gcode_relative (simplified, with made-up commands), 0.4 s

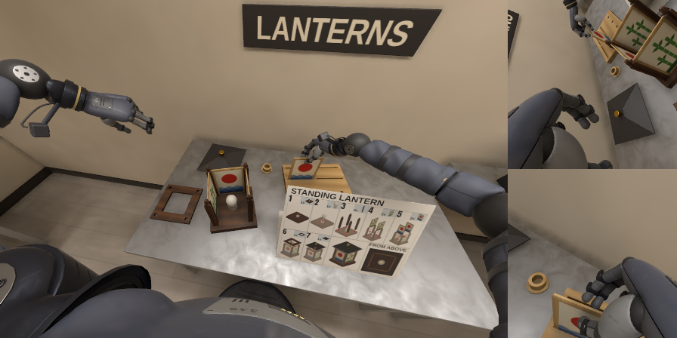R 649 -96 181, -9 39 -92, 97 22 0, 16, tips 15 31 124, 23 62 125, 6 61 125, -10 40 66, -21 39 59. L 476 467 371, 40 12 -91, -29 96 0, 50, tips 15 -14 124, 23 -80 125, 6 -79 125, -10 -40 66, -21 -39 60. Base. Head 12 50. Camera 125 16 705, 62 13 -77, 21 -98 0

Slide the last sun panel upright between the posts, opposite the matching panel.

T1 G91 G1 X0.7 Y0.4 Z-1.9 A0.0 B0.0 C0.0 S2.1
T1 M100 (thumb) 0.2 4.8 0.0
T1 M100 (index) 0.0 -5.8 0.1
T1 M100 (middle) 0.0 -5.1 0.5
T2 G91 G1 X0.0 Y0.0 Z0.0 A0.0 B0.0 C0.0 S49.8
